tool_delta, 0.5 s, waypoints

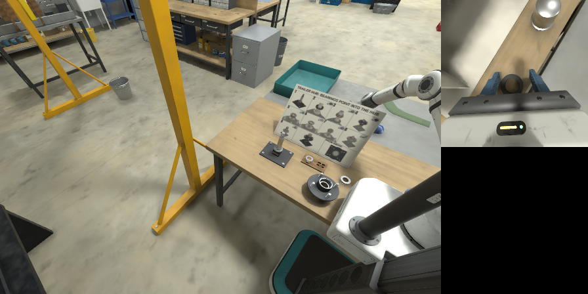R 675 777 833, -52 86 3, 5 0 100, 64. Base. Camera 793, -1 75 66, 100 1 0

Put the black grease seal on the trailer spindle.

R497499496500500500501 B500500500
